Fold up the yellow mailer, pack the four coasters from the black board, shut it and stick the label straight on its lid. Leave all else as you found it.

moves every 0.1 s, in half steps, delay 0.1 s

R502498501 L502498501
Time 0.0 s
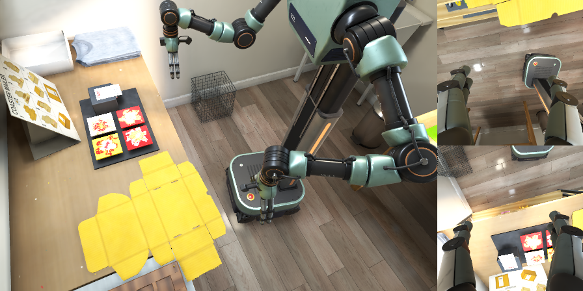C555 R464697498500600500520500402126t500425646i512574647m488574647e538664514 L548707344500600500480500598126t500575645i512426647m488426647e624628335

L487502504499498502500
L463512509498496507500
R501500504 L436522515496494509500
L416530518495494512500
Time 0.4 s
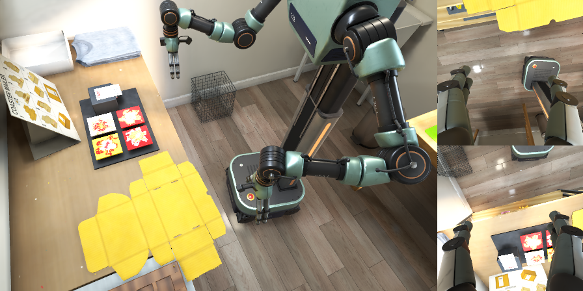C555 R464697498500600500520500402126t500425646i512574647m488574647e538664514 L541710345496600499478500598126t500575645i512426647m488426647e622644344

L402534520496494514500
L394538521494492514500
L388540522492490517500
R502498501 L388540522492490517500
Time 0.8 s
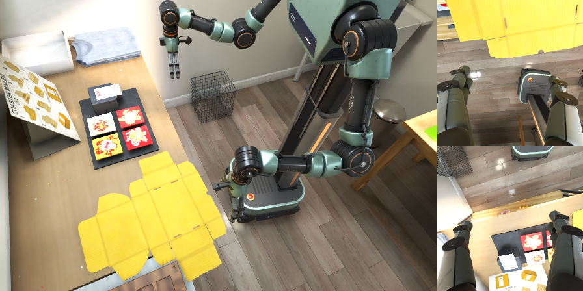C555 R464697499500600500520500402126t500425646i512574647m488574647e538664514 L516720350485599495471500596126t500575645i512426647m488426647e605665365

L390538522492492517500
L391538519492492517500
L393538519494492516500
L401536517494492516500
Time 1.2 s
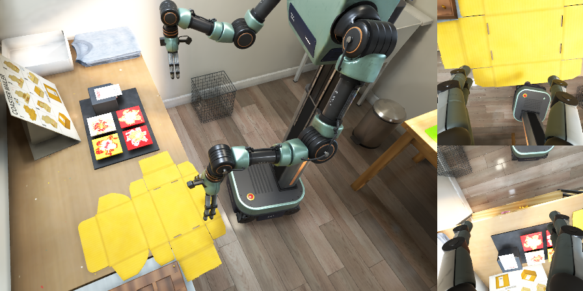C555 R464697499500600500520500402126t500425646i512574647m488574647e538664514 L493728354476597491466500594126t500575645i512426647m488426647e586670379

L415530515494492514500
L431526512496492514500
L441522511495494512500
L454516507496496509500
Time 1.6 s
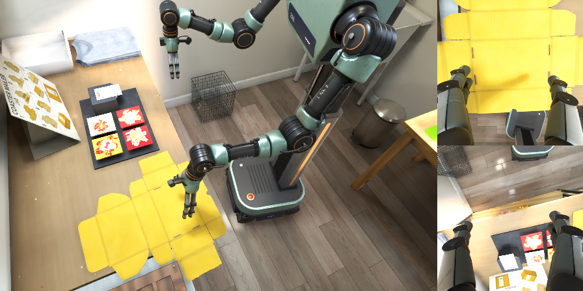C555 R464697499500600500520500402126t500425646i512574647m488574647e538664514 L479733356469594487462500593126t500575645i512426647m488426647e574668386

L468510505
L486504502
hold
hold
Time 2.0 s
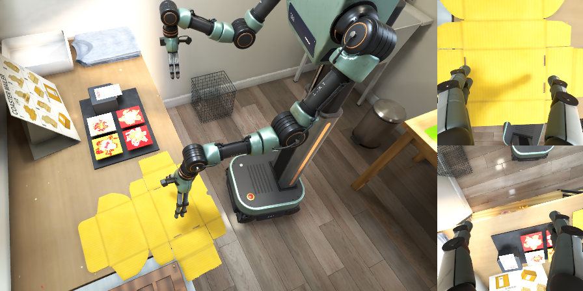C555 R464697499500600500520500402126t500425646i512574647m488574647e538664514 L475735357467594487461500592126t500575645i512426647m488426647e570666387

hold
hold
hold
L504496499
hold
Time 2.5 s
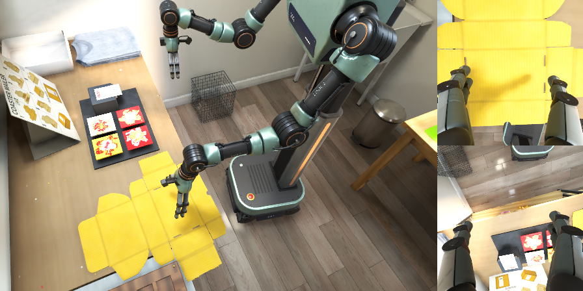C555 R464697499500600500520500402126t500425646i512574647m488574647e538664514 L475735357467594486461500592126t500575645i512426647m488426647e570666387

hold
hold
L497532497498494501500
L493564492496490499500
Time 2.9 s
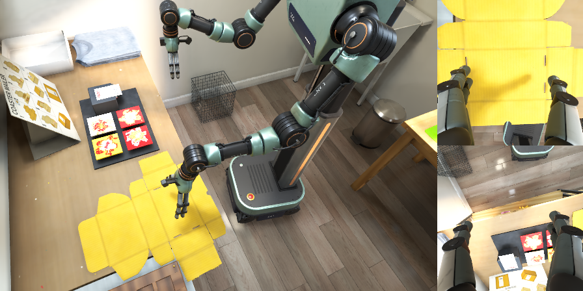C555 R464697499500600500520500402126t500425646i512574647m488574647e538664514 L475737356467593486460500592126t500575645i512426647m488426647e569666387

L494570493496490499500
L494556495496492499500
L499540498
L504528501
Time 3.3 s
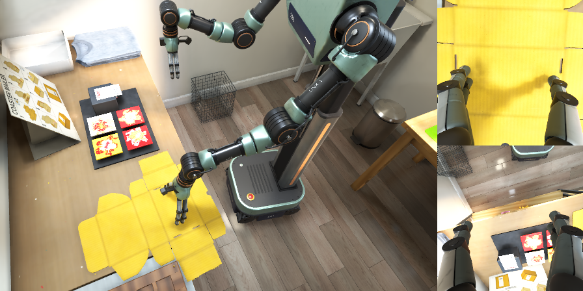C555 R464697499500600500520500402126t500425646i512574647m488574647e538664514 L473750355469593482455503589126t500575645i512426647m488426647e561661388

L514512506
L522502512500502500500
L529502514
L531502514
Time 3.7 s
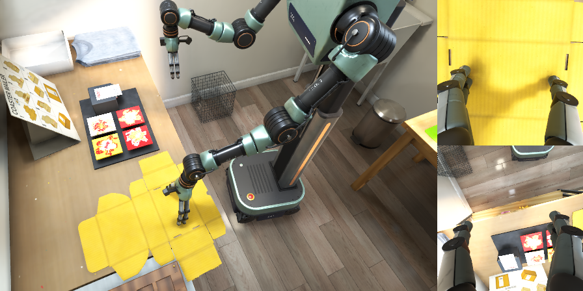C555 R464697499500600500520500402126t500425646i512574647m488574647e538664514 L477751357469593482456503590126t500576645i512426647m488425646e564664389

L529502512500502500500
L529502512500504500500
L531502514
L531500514499502498500m500502501
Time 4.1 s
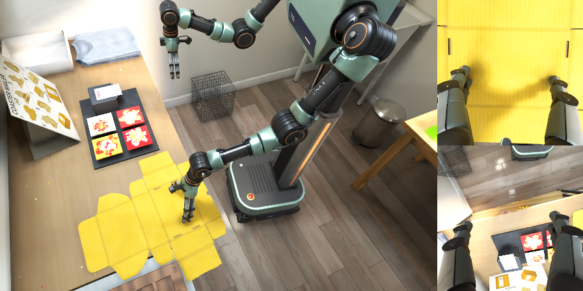C555 R464697499500600500520500402126t500425646i512574647m488574647e538664514 L481751359468593482457503590126t500576645i512426647m488425646e572668390

L522490510t500499501
L510474505502498499500
L497444511508478500500t500499500
L487420520514456498500m500499500
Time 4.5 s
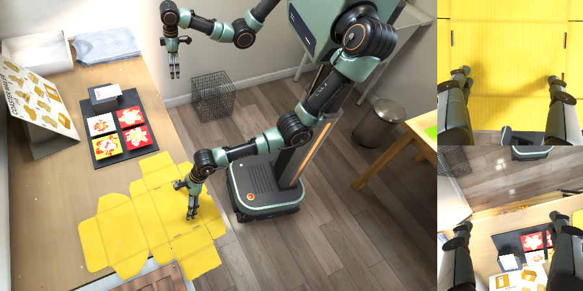C555 R464697499500600500520500402126t500425646i512574647m488574647e538664514 L483744361470594482448500586126t500574646i512426647m488427647e576670391

L481406528516442499500
L481406528516440499500t500501500
L483406528518440499500
L485406525518440499500
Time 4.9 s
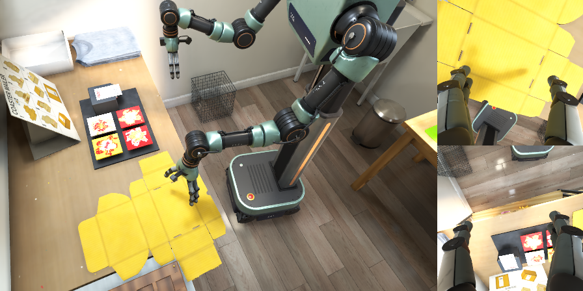C555 R464697499500600500520500402126t500425646i512574647m488574647e538664514 L479724367478596483417491556126t500575646i512426647m488426647e571668394

L483404526518442499500
L485408525516444499500
L486416525516446499500
L488426522514454498500
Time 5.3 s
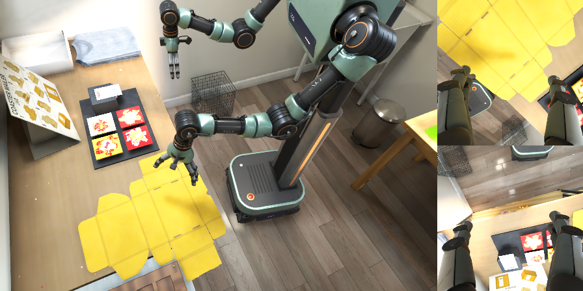C555 R464697499500600500520500402126t500425646i512574647m488574647e538664514 L476708372484598487403487523126t500575646i512426647m488426647e563664396

L493456512508472498500
L499482504
hold
hold
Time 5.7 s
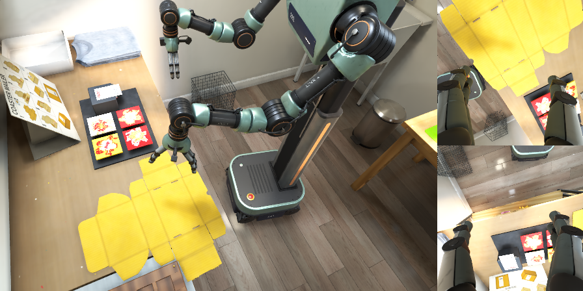C555 R464697499500600500520500402126t500425646i512574647m488574647e538664514 L475703373486598488401487510126t500575646i512426647m488426647e560662396

L502498499 B501503502
B503513510
B507528520
L504502491502500501500 B510542530
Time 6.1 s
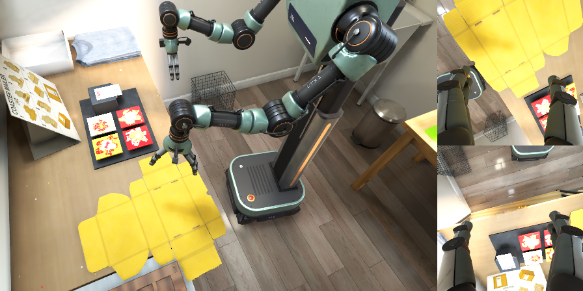C555 R463698488500600499523499403126t500425646i512574647m488574647e537664507 L478702363487598487401487507126t500575646i512426647m488426647e561662389

B512553537
L504504484 B512560542
B512561543
B512559543
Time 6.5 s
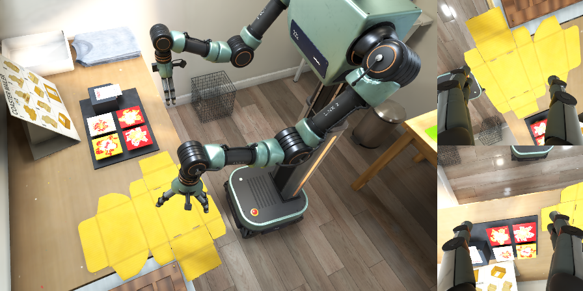C555 R461697448500600500533500406126t500425646i512574647m488574647e533664474 L490704325488598487401487496126t500575646i512426647m488426647e571662360

B511552538
B509540529
B507529521
B503513510
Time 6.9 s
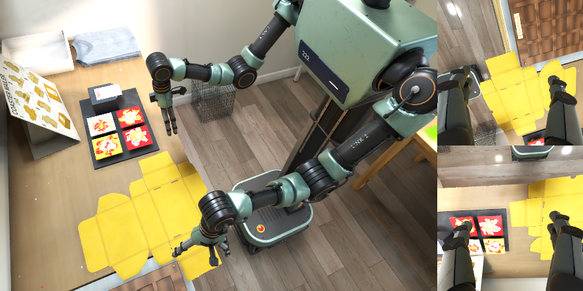C555 R464697416500600501542501409126t500425646i512574647m488574647e533664449 L504703297488598487402487487126t500575646i512426647m488426647e581663339

hold
hold
hold
hold
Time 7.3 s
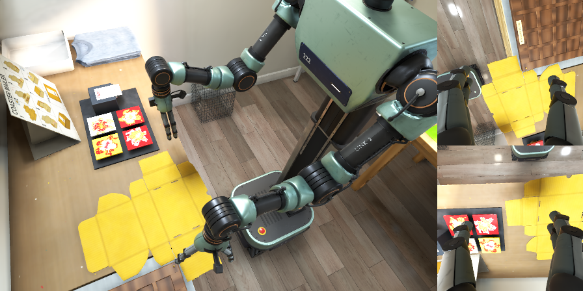C555 R464697418500600500542500409126t500425646i512574647m488574647e533664449 L504703298489598486402487487126t500575646i512426647m488426647e581663339

hold
hold
hold
hold
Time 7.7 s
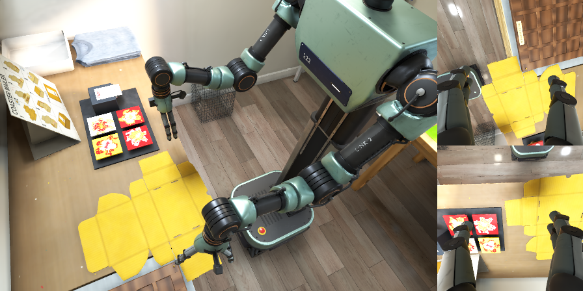C555 R464697416500600500542500409126t500425646i512574647m488574647e533664448 L504703296489598486402487487126t500575646i512426647m488426647e581662338

hold
R501500504 L501500504
R502508499e498508499 L502510499e496508499
R501522498e498524499 L502522499e496524499
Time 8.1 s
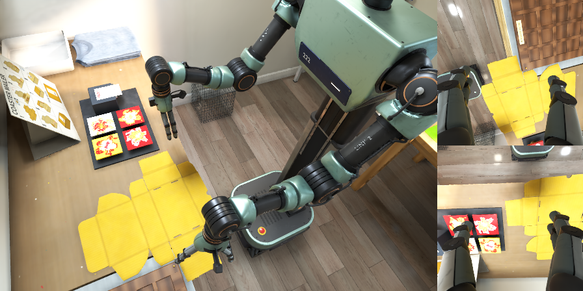C555 R464698416500600500542500409126t500425646i512574647m488574647e533665448 L504704297489598486402487487126t500575646i512426647m488426647e581663338

R502538499e498538499 L502536499e498538499
R501548502e498544501 L502546501e498542499
R501552502e500544500 L502552501e500544500
R502548501e500544500 L502548501e498542499
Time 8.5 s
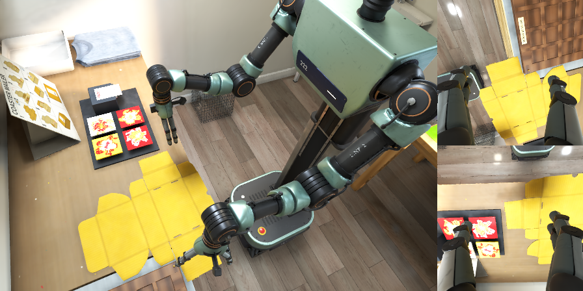C555 R464709416500600500542500409126t500425646i512574647m488574647e533673448 L504715297489598486402487487126t500575646i512426647m488426647e582672338

R502544501e499542498 L502544501e498540499
R502540501e498542499 L502540501e498540499
R502538501e498540499 L502540501e498540499
R502538501e498540499 L500538500e496540499
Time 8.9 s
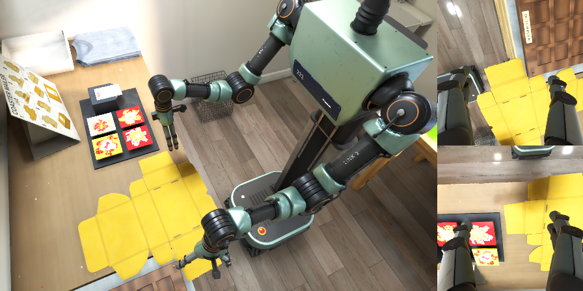C555 R464717416500600500542500409126t500425646i512574647m488574647e533682448 L504723297489598486402487487126t500575646i512426647m488426647e582681338

R502540501e498542499 L500540500e496540499
R502540499e498542499 L502540501e498542499
R502542499e498542499 L502542501e498542499
R502540499e498540499 L502540501e498542499
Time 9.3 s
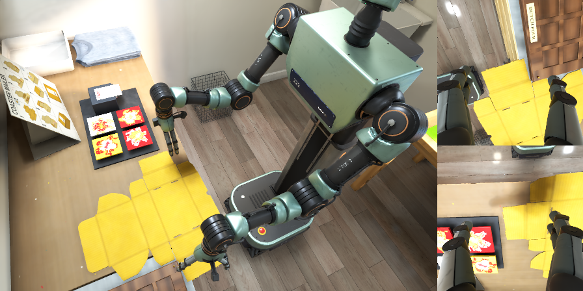C555 R464726416500600500542500409126t500425646i512574647m488574647e533691448 L504732297489598486402487487126t500575646i512426647m488426647e582690338

R502538501e496540499 L502538501e498540499
R501530502e495538497 L502530501e496538499
R501520502e493530498 L502520501e495530497
hold
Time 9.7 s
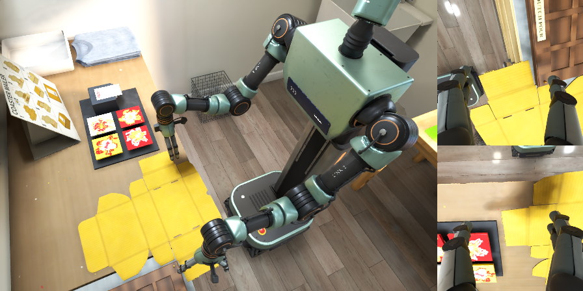C555 R464733416500600500542500409126t500425646i512574647m488574647e533699448 L504739297489598486402487487126t500575646i512426647m488426647e581698338

hold
hold
hold
hold
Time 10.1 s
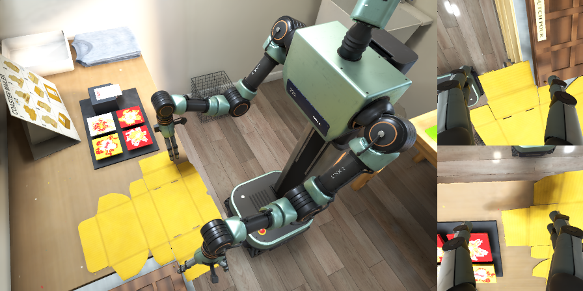C555 R464733416500600500542500409126t500425646i512574647m488574647e533699448 L504738297489598486402487487126t500575646i512426647m488426647e581698338

hold
hold
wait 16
R506498498t500501500i500499500m500499500 L505498509494528502500t500498500i500501500m500502500
R507500496498500499500t500507503i500495502m500495502 L507498517487556506500t500493502i500506502m500506501
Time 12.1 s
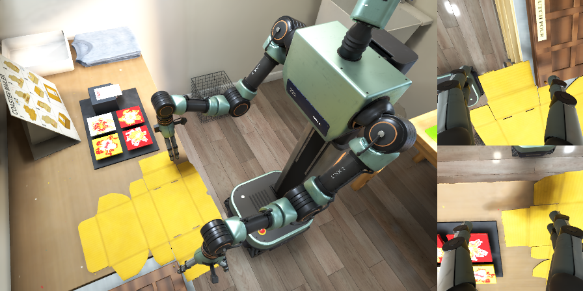C555 R464733416500600500542500409126t500425646i512574647m488574647e533700448 L504739297488598486402487488126t500575646i512426647m488426647e582699339

R509502495t500505500i500495500m500495500 L511500522485568506500t500495500i500505500m500505500
R509502495498500499500t500504501i500497501m500497501 L511500522485570504500t500497499m500503499
R510502493496500499500t500511503i500491503m500491503 L510500520486570502500t500498499i500502499m500502499
R510502493496498499500t500502499i500498499m500498499 L508500519486570502500t500498499i500503499m500503499
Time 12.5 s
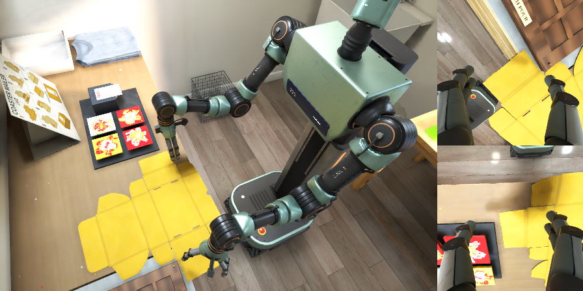C555 R466733415501600498542498409121t500431647i512569648m488569648e534700448 L506739301477596484408485537121t500569646i512432647m488432647e589703343

R510502493496498499500 L509500518485568500500t500497500i500504500m500504500
R512502490496500499500t500501497i500499497m500499497 L510498520484570501500t500497500i500505500m500504500
R512502490495500497500t500501499 L509498518484570501500t500497500i500505500m500505500
R512504492t500502499i500496499m500496499 L509500518485570500500t500497500i500505500
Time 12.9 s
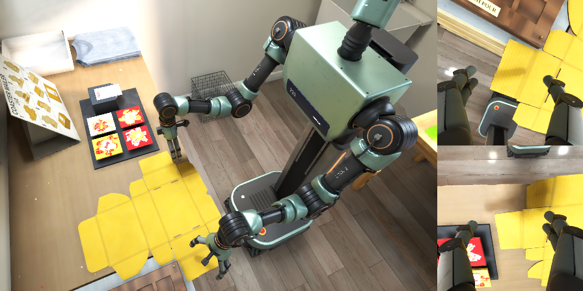C555 R468734413502600495543495410112t500435646i512564647m488564647e535701448 L507739305470594487437491577112t500566646i512437647m488436647e595706345

R512504492495500497500t500503500i500495500m500495500 L508500519485570500500t500497500i500505500m500504500
R514504490495500497500i500494500m500494500 L508500519485570500500t500493500i500505500m500505500
R514502490495500497500t500503500i500494500m500494500 L508498519485570500500t500497500i500505500
R514504490495498497500t500507500i500494500m500494500 L509498518485570500500t500494500i500505500m500505500
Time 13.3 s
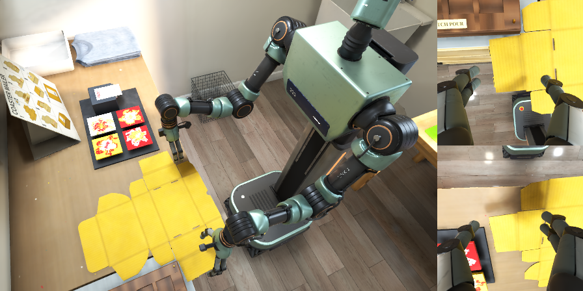C555 R470736410504600492543491410102t500439646i512557646m488557646e537701447 L508739309464593494488502599099t500559646i512443647m488443647e598707344

R514504490i500497501m500497501 L508498519484570503500t500498500i500504500m500505500
R512504490496500499500t500508501i500492501m500492501 L508500519484570503500t500494500i500505500m500505500
R512502492496500499500t500499500i500496500m500496500 L508500519486570502500t500498500i500504500m500505500
R512504492495500497500t500505500i500496500m500496500 L508498519486570502500t500494500i500505500m500505500
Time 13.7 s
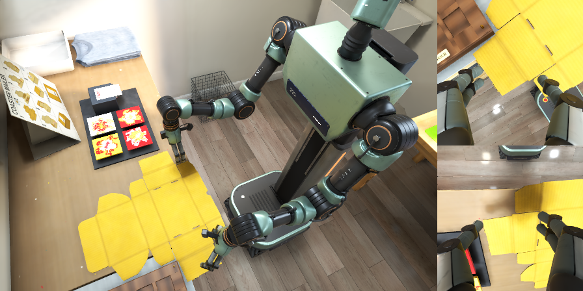C555 R472737408505599489543488411089t500446646i512552647m488552647e538702447 L509739312462593502532511594091t500555646i512448647m488448647e601708343

R512502492495498497500t500501499i500496499m500496499 L508498519484568503500t500497500i500504500m500505500
R510502493t500507500i500496500m500496500 L508498519484568503500t500493500i500505500m500505500
R510502493498500499500t500503500i500495500m500495500 L508500521484570503500t500497500i500505500m500505500
R510502493496500499500t500507499i500495498m500495498 L508498519487570504500t500494499i500505498m500505498
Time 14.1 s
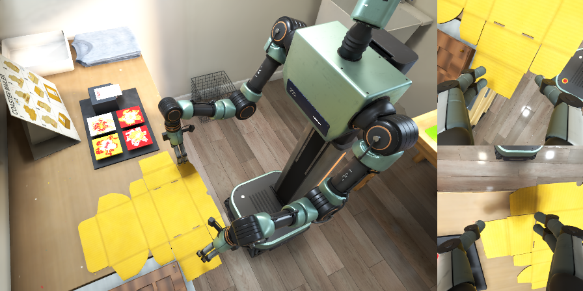C555 R475738406507599486543485411079t500450646i512546647m488546647e540703447 L511739317464593511576522561078t500549646i512454647m488454647e601708342

R511502495496500499500t500503500i500495497m500495497 L508498519487570504500t500498499i500502500m500502500
R509502495496500499500t500506496i500494493m500494493 L508498519485570504500t500493500i500507500m500507500
R508502493497500497500t500505497i500498500m500498500 L508500519485570504500t500499500i500503495m500503495
R508502493t500508500i500493497m500493497 L506498519485568504500t500495494i500504493m500504493
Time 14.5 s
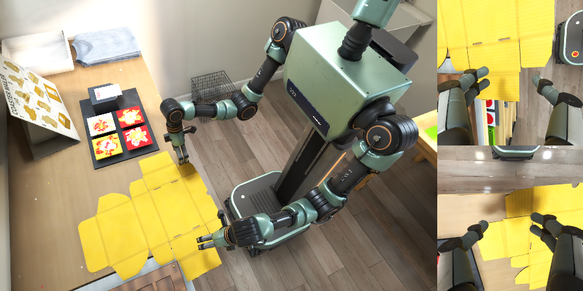C555 R476738405508598484543482412066t500457643i512540642m488540642e541703447 L512739321469593518595529514067t500544645i512461645m488461645e600707342

R508502493498498499500t500501498i500497495m500497495 L506498519485570506500t500496493i500502493m500502493
R509502495t500504492i500497493m500497493 L506498521485570504500t500495493i500503493m500503493
R507500496496500499500t500501493i500499493m500499493 L506498521485570504500t500496494i500504493m500504493
R507500496t500504492i500497493m500497493 L506498521484570503500t500495493i500504493m500504493
